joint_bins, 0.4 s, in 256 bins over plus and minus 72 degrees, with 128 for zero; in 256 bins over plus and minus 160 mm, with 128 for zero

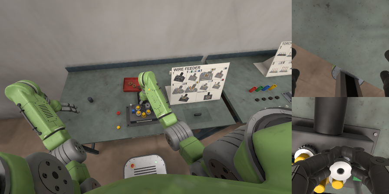R joints -17 -9 57 56 132 131 -130, 491 -71 114, 0 0 -100, 16 -99 0, 0, tips 18 -4 146, 18 7 146, -18 23 147, -18 -23 146. L joints 34 -20 81 51 120 148 -155, 419 424 205, 0 0 -100, 49 -87 0, 126, tips 18 74 147, 18 -74 147, -18 -74 147, -18 74 147. Torso joints 843. Base. Head -8 58. Camera 102 -8 825, 52 -8 -85, -14 -99 0

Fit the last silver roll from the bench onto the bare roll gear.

128 128 127 128 129 127 129 0 128 128 128 128 128 128 128 128 128 128 128 128 128 128 128 128 128 128 128 255 128 128 128 128 128 128 128 128 128 128 128 128 128 128 128 128 128 128
